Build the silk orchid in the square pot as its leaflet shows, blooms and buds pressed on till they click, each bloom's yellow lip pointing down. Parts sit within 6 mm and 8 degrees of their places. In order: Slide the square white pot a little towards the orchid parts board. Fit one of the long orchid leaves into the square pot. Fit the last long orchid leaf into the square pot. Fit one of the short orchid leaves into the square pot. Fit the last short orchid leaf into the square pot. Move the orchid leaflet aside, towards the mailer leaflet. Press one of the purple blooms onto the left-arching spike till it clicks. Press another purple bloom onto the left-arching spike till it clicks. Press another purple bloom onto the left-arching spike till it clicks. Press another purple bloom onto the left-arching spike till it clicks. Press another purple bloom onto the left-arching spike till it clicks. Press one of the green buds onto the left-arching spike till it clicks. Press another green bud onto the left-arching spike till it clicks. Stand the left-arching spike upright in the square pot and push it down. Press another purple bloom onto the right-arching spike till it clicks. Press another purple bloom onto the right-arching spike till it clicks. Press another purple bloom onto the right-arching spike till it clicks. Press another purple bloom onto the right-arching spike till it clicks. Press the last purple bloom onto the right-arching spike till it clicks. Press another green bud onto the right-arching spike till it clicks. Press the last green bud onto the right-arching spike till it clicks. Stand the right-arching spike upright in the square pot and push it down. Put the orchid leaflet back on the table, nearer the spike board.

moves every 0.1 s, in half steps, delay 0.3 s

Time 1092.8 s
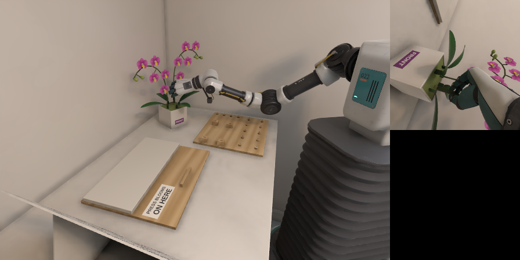C528 R476596529444548568422497438003t516536624i522556626m505553624r488547621l473550609e596593499

R500506496
R501508498
R503508499
R503510499
R504508497
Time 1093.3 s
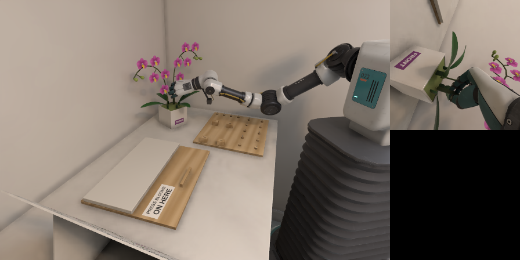C528 R476598529444548568422497438003t516536624i522556626m505552624r488547621l473550609e596593498

hold
hold
hold
R503500499
R503506499
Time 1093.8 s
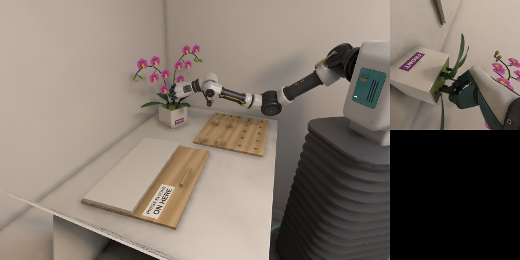C528 R476600529444548568422497438003t516536624i522556626m505552624r488547621l473550609e597594498

R503512499
R503510499
R502508496
R504504497
R504502500499498502500
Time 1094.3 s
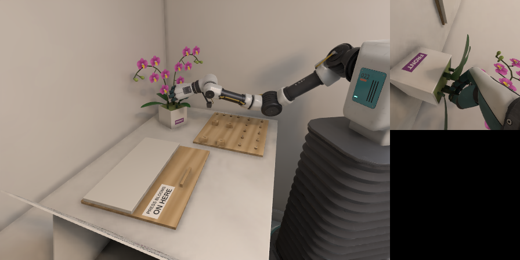C528 R476602529444548568422497438003t516537624i522556626m505552624r488547621l474550609e597594497

R506498501496498503500
hold
hold
hold
Rt501507498i499493498
